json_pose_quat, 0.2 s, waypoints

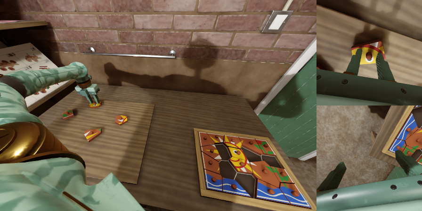R 402 -364 1000, 1 1 -100, 42 91 1, 110. L 348 702 843, 1 -1 -100, 57 -82 1, 32. Base. Head 37 42. Camera 174 50 1285, 59 45 -67, 60 -80 0
{"right": {"position": [0.402, -0.364, 1.000], "rotation": [0.003, 0.214, 0.977, 0.004], "gripper": 0.110}, "left": {"position": [0.348, 0.702, 0.843], "rotation": [0.004, 0.955, 0.297, 0.004], "gripper": 0.032}, "base": [0.000, 0.000, 0.000], "head": [0.644, 0.731]}

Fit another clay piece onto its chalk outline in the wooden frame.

{"right": {"position": [0.402, -0.364, 0.999], "rotation": [0.002, 0.213, 0.977, 0.004]}, "left": {"position": [0.347, 0.702, 0.842], "rotation": [0.004, 0.955, 0.296, 0.004], "gripper": 0.000}, "base": [-0.001, 0.001, 0.000]}
